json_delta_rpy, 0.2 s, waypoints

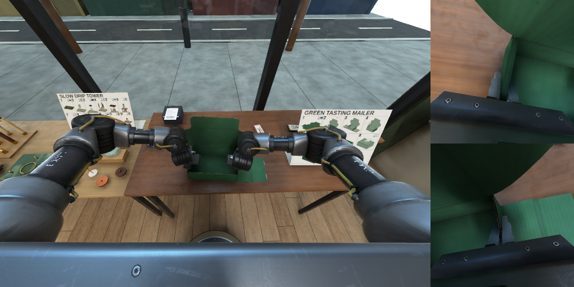R 534 -110 31, 54 -2 -84, -6 -100 -1, 2. L 524 126 31, 42 -2 -91, -5 -100 -1, 9. Base. Head 0 52. Camera 124 0 696, 62 0 -79, 0 -100 0

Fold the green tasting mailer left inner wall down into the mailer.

{"right": {"position": {"x": 0.7, "y": -1.0, "z": -5.2}, "rotation": {"roll": -0.4, "pitch": -0.5, "yaw": 0.0}, "grip": 0.00}, "left": {"position": {"x": 0.1, "y": -0.8, "z": -3.7}, "rotation": {"roll": -0.5, "pitch": 0.0, "yaw": -0.3}, "grip": 0.07}}
